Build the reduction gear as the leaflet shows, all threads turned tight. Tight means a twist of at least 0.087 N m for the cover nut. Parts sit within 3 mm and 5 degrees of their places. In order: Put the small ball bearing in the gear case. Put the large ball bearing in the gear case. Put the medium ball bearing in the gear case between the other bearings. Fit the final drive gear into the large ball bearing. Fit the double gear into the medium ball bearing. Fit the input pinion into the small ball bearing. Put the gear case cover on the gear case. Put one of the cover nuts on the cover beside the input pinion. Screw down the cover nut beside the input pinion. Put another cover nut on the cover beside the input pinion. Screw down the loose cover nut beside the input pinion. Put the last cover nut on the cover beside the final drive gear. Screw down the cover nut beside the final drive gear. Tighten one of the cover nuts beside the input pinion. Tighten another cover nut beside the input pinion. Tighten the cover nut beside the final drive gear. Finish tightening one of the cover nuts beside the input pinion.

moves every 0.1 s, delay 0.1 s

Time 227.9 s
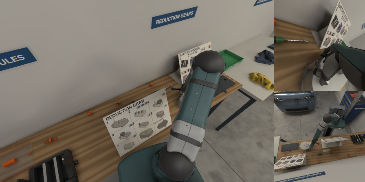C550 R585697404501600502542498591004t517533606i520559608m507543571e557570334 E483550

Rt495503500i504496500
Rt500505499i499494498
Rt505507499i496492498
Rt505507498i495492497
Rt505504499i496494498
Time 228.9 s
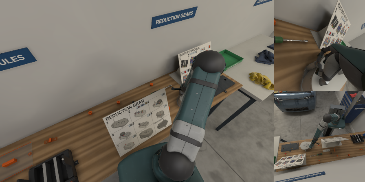C550 R585697405501600502542497591000t513536607i522554609m507543571e557570334 E483550

Rt505506496
Rt505506497
Ri499494497
Rt502499499i498503499
Rt502498499i498505499
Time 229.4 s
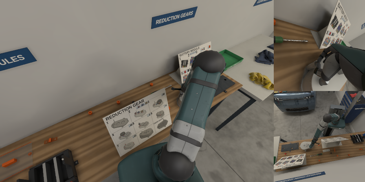C550 R585697405501600502542498591000t517535607i520554609m507543571e557570334 E483550

Rt500498499i500505499
Rt497498500i504503500
Rt492500500i507499500
Rt490501500i508497500
Rt493502500i505496500
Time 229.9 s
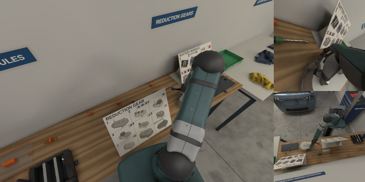C550 R585697404501600502542498591004t515533606i522559608m507543571e557570334 E483550

Rt498504500i501495500
Rt503507499i497493498
Rt506508498i496492497
Rt506505499i496494498
hold
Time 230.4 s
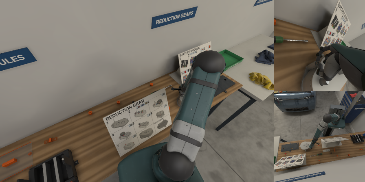C550 R585697405501600502542498591000t510537606i526553608m507543571e557570334 E483550

Rt506504498i496495497
hold
Rt506505497i497495496
Ri497495496
Rt506506497i497495496
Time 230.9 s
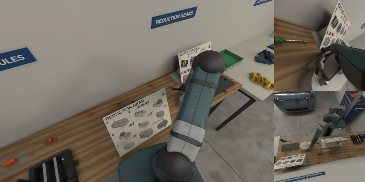C550 R585697405501600502542498591000t513536607i523554609m507543571e557570334 E483550

hold
hold
Rt502499499i498501499
Rt502498499i498504499
Rt502497499i499505500
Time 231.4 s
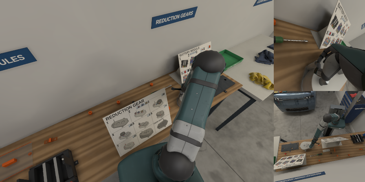C550 R585697405501600502542498591000t517535607i520555609m507543571e557570334 E483550

Rt498498500i502504500
Rt494499500i506501500
Rt491501500i509497500
Rt491502500
Rt496503500i503495500
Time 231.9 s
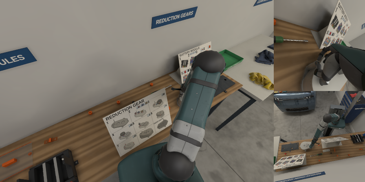C550 R585697404501600502542498591003t513533606i524559608m507543571e557570334 E483550

Rt501506499i498494498
Rt505508498i495492497
Rt506506499
R500501500i496494498
Rt506504498
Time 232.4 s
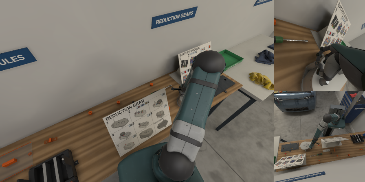C550 R585697405501600502542498591000t510537606i525553608m507543571e557570334 E483550

Rt506504498i496495497
Rt507504497
Rt507505497i497495496
Rt507506497i498494496
hold
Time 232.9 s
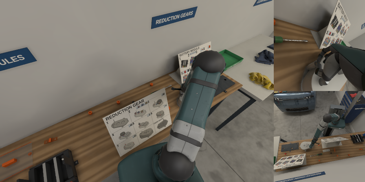C550 R585697405501600502542497591000t514535607i522554609m507543571e557570334 E483550

Ri499495497
Rt503500499i499500499
Rt503499499i499503499
Rt503497499i499505499
Rt499498500i500504500
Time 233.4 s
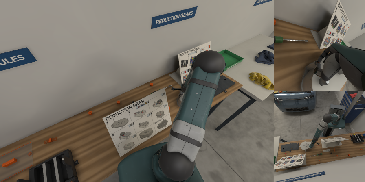C550 R585697405501600502542498591000t518534606i519555608m507543571e557570334 E483550

Rt495499500i504502500
Rt491501500i507499500
Rt491502500i508497500
Rt494502500i505496500
Rt499504499i500494499
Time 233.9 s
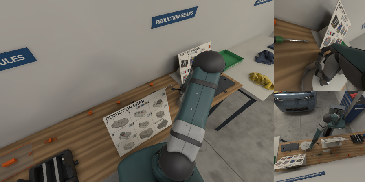C550 R585698405501600502542498591002t511533606i525558608m507543571e557570334 E483550

Rt504507499i496492498
Rt506508498i495492497
Rt505505499
Rt506505498i497495497
Rt506504498i496495497
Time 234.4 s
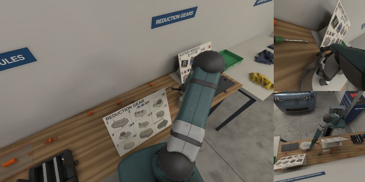C550 R585697405501600502542497591000t510537606i525553609m507543571e557570334 E483550

Rt506504497i496495496
Rt507505497
Ri497494496
Rt506506497
hold
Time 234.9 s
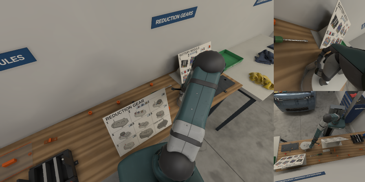C550 R585697405501600502542498591000t515535607i521554609m507543571e557570334 E483550

Ri501494497
Rt502499499i500502499
Rt502498499i499505499
Ri499505499
Rt498498500i503503500
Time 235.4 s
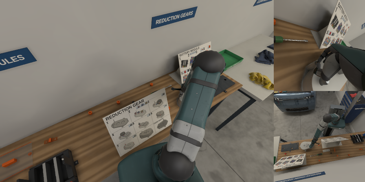C550 R585697405501600502542498591001t518534606i519556608m507543571e557570334 E483550

Rt493500500i506500500
Rt491501500i509497500
Rt492502500i506496500
Rt497503500i502495500
Rt502506499i497493498
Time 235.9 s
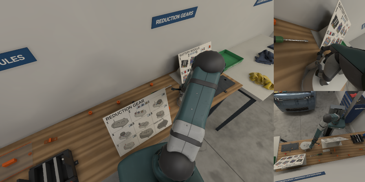C550 R585698404501600502542498591002t510534606i527557608m507543571e557570334 E483550

Rt505508498i495492497
Rt506506499i496494498
hold
Rt506505498
Ri496495496
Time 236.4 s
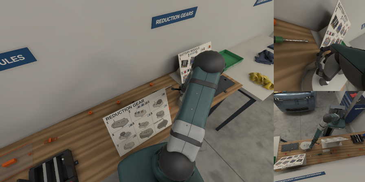C550 R585697405501600502542497591000t511536607i525553609m507543571e557570334 E483550

Rt506505497
hold
Rt506506496i498494496
hold
hold
